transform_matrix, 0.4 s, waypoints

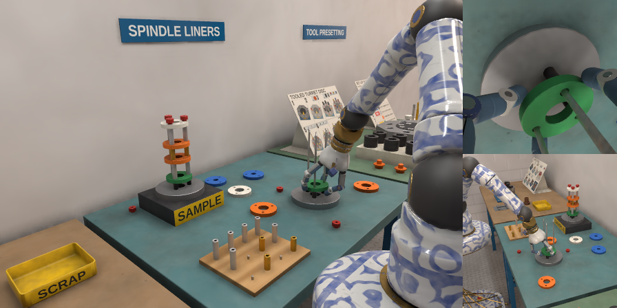R 478 -323 869, 37 -1 -93, 93 -3 37, 69, tips 0 -23 146, 48 26 148, -44 25 147. Base. Camera -69 540 1289, 71 -64 -29, -68 -73 -4
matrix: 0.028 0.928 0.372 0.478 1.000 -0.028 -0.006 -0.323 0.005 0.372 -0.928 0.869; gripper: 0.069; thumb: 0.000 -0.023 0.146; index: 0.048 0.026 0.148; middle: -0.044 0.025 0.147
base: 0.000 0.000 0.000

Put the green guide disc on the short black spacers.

matrix: 0.029 0.928 0.372 0.477 1.000 -0.029 -0.006 -0.324 0.005 0.372 -0.928 0.869; gripper: 0.082; thumb: 0.000 -0.028 0.145; index: 0.054 0.030 0.148; middle: -0.052 0.030 0.147
